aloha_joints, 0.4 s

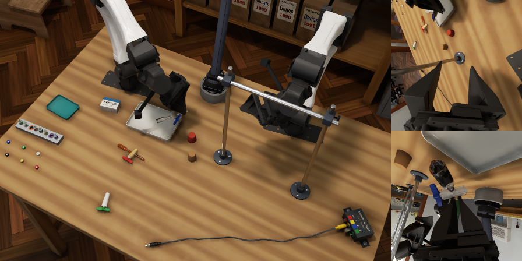R joints 51 -23 140 36 52 -78, 170 -55 856, -25 66 -70, -71 -62 -33, 8. L joints 10 -44 130 72 58 52, 164 160 954, 21 -58 -79, -52 62 -59, 60. Camera 995 286 2013, -54 -19 -82, -33 94 0
[0.166, -0.760, 2.277, 1.257, 1.004, 0.902, 0.80, 0.885, -0.409, 2.449, 0.632, 0.911, -1.367, 0.11]

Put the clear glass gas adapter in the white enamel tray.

[0.166, -0.760, 2.277, 1.257, 1.004, 0.902, 0.80, 0.707, -0.486, 2.522, 0.731, 0.903, -1.320, 0.00]
